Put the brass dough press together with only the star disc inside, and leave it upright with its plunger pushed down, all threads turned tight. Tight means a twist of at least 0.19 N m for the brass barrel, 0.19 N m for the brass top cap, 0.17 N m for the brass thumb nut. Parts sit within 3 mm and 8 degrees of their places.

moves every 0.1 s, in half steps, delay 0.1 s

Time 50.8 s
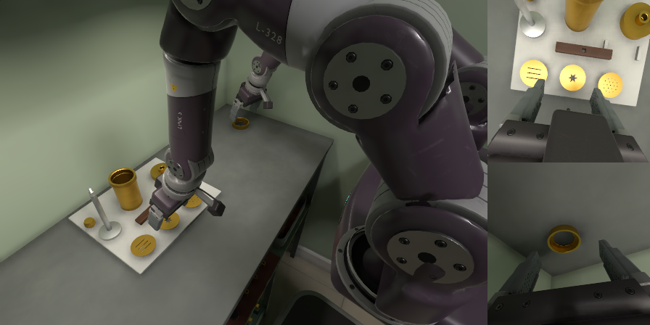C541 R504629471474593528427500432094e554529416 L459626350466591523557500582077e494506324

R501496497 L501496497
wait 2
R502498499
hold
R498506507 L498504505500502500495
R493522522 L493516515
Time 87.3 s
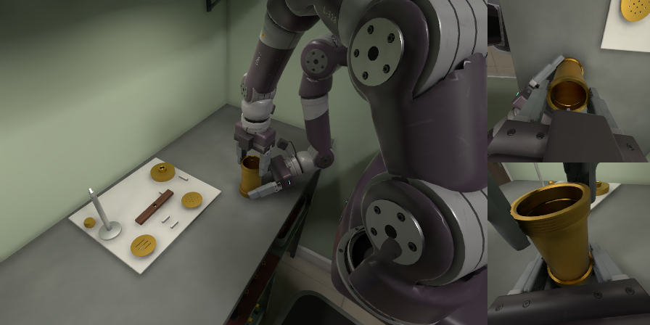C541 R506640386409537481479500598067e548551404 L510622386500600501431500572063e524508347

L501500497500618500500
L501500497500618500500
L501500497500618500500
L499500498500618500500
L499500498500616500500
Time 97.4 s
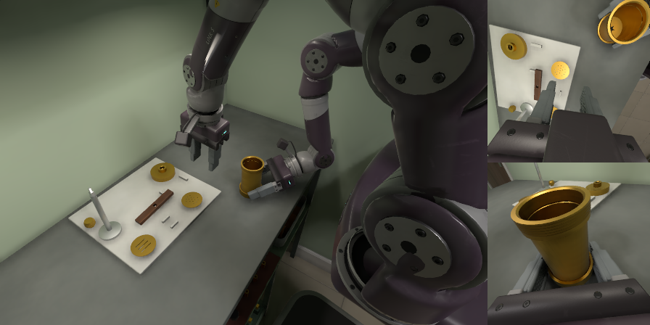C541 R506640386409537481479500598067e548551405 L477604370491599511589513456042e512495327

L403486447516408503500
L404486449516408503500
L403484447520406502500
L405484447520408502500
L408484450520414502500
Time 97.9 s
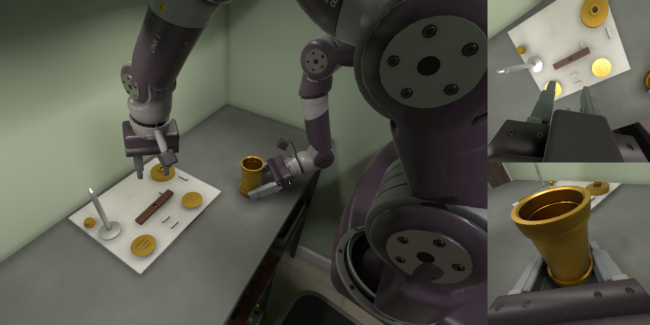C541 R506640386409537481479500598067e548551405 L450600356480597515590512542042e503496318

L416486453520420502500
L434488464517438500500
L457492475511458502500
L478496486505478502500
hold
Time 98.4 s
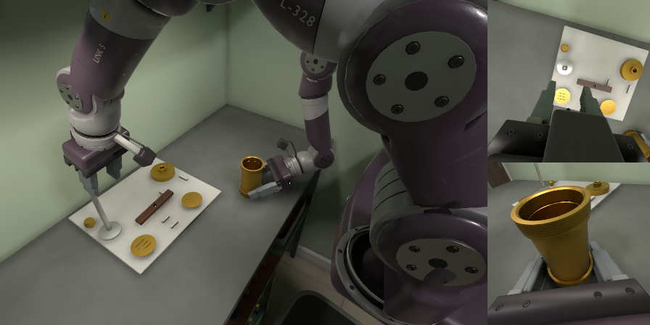C541 R506640386409537481479500598067e548551405 L430597345471595515546500589042e496499313

hold
hold
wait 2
L503496501
hold
hold
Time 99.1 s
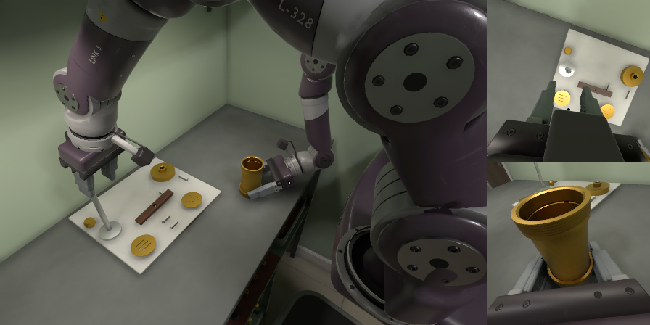C541 R506640386409537481479500598067e548551405 L429597345470594514543500590042e495499313

hold
L496514501
L487532505
L479544507
L477548508
L479542507
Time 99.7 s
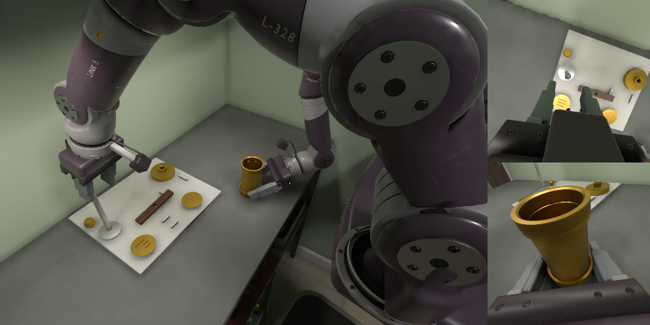C541 R506640386409537481479500598067e548551405 L426603346470595514543500590042e492504314

L483532506
L487524507
L491520505
L496510501
hold
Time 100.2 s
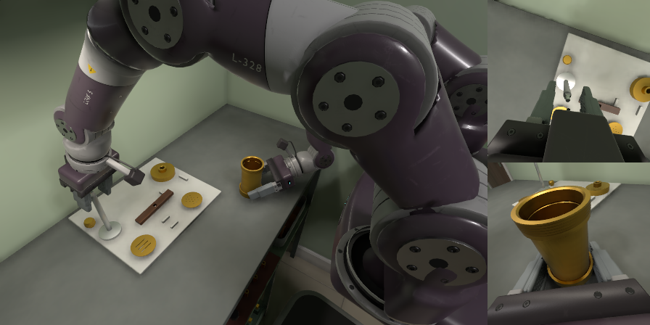C541 R506640386409537481479500598067e548551405 L421613348470594514543500590042e486513317

hold
L503498501500500500460
L503498501500500500460
L500498500500500500469
hold
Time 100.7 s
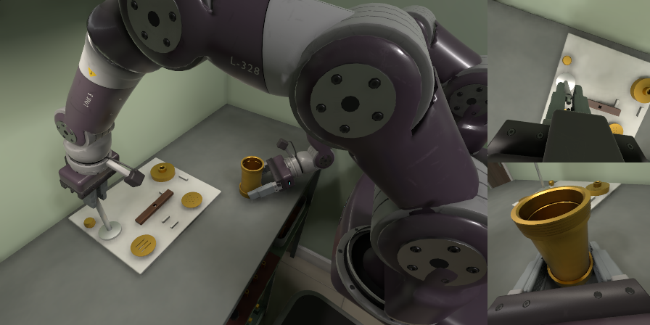C541 R506640386409537481479500598067e548551405 L421613348470594514543500590011e486513317

L502498499
hold
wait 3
L510478503500502500500
L524458508500506500500
L552444522499512503500
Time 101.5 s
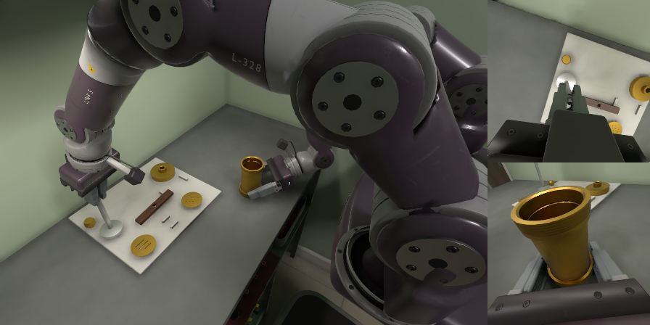C541 R506640386409537481479500598067e548551405 L422611349471594514544500590011e487512317

L582444535499520503500
L603448544498524501500
L610456548497526499500
L610460548499528498500
L610462548499528498500
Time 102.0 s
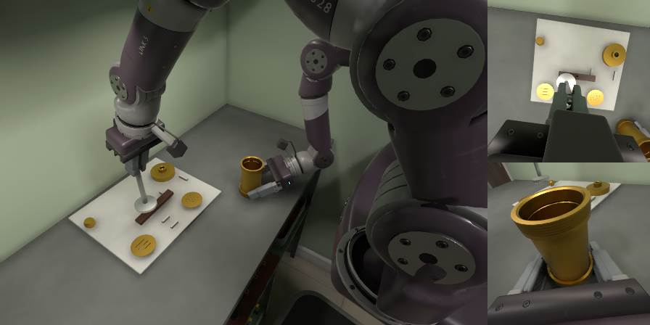C541 R506640386409537481479500598067e548551404 L447598359472594519561502579011e502497318

L611464550500528500500
L613466549500530500500
L613466549499530498500
L613466549501530497500
L613468551501530497500
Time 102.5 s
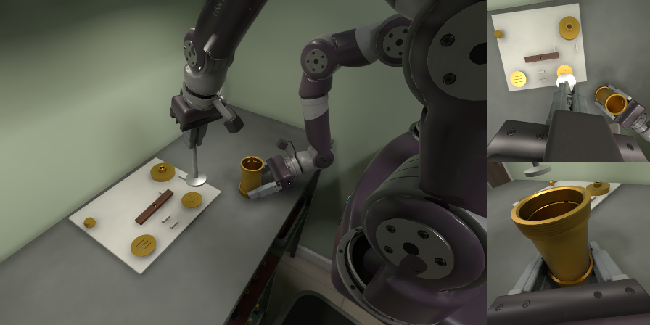C541 R506640386409537481479500598067e548551404 L476589373478594525580503560011e519487319

L613472549501528497500
L610478546501528497500
L602484542502526499500
L578492534502520499500
L552498522503514497500
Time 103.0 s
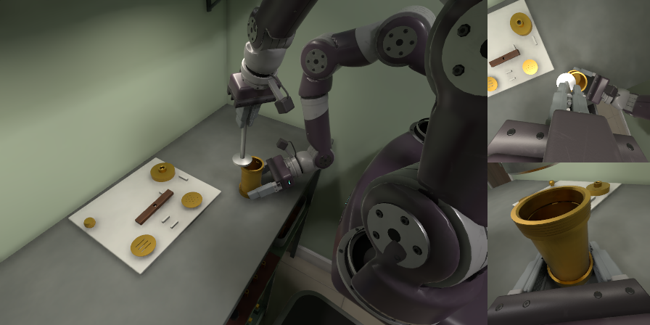C541 R506640386409537481479500598067e548551404 L505584385486594530592502539011e532483320

L527500510
L510498503
hold
hold
L501512497
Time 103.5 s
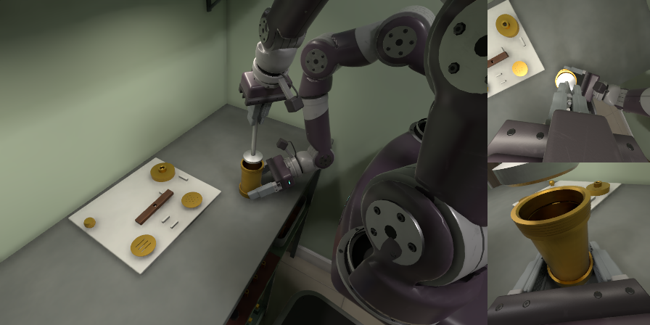C541 R506640386409537481479500598067e548551405 L510585387489594531594500535011e534484321

L501526497
L502530499
L502530499
L501532497
L501536497
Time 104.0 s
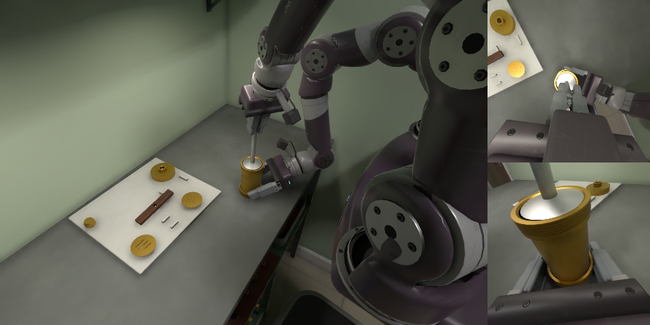C541 R506640386409537481479500598067e548551405 L510593387489594531594500535011e533486324

L501552497
L503568497
L501568497
L502558499
L503540497
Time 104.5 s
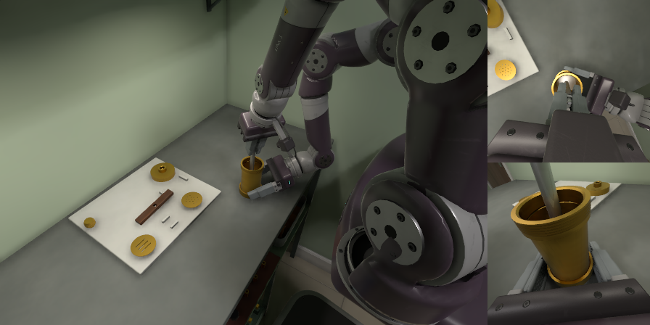C541 R506640386409537481479500598067e548551404 L509609387488594531594500535011e529495333

L503524497500500500525
L501510497
hold
hold
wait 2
L504478499
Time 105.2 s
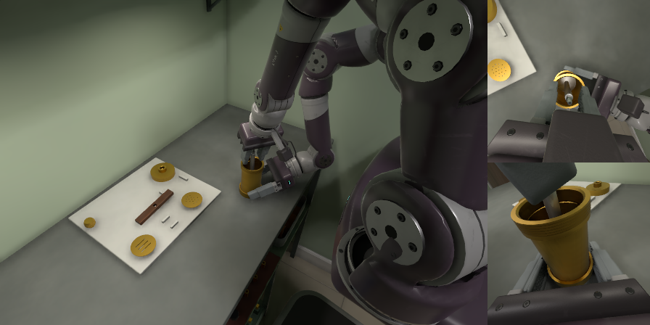C541 R506640386409537481479500598067e548551405 L509614387488594531594500535036e528499337

L499452498
L487426500501498502500
L468418505501494502540
L433448509499488503540
L402488516499482503540
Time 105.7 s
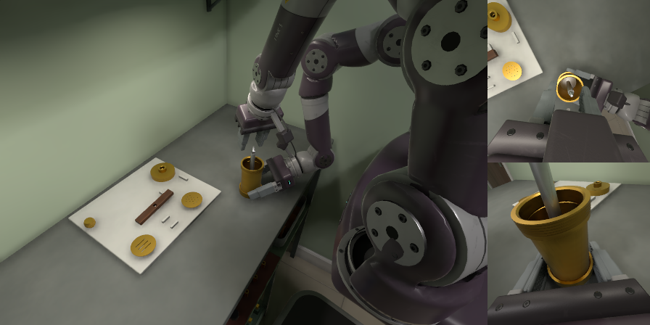C541 R506640386409537481479500598067e548551405 L506600388487594532593500537054e529491330

L390522518501480502500
L391542515501480502500
L395554514501482502500
L398558513501482502500
L401560514503480503500
